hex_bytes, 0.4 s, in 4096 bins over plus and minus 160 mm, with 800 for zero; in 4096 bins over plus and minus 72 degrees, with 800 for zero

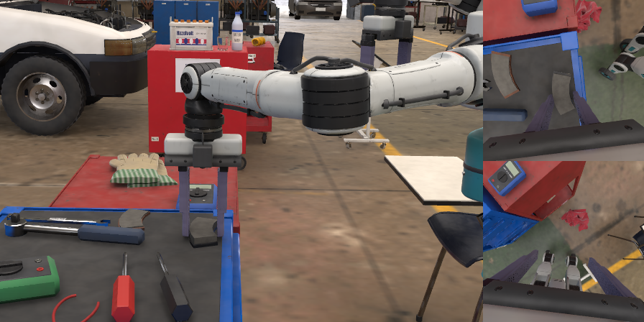R 313 226 1426, 0 100 0, 70 0 72, 128. L -58 417 1094, 0 100 0, 100 0 2, 49. Camera 1319, 1 26 97, 100 -2 0

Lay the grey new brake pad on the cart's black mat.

8008008008008008000007FE80080D8008008007CF
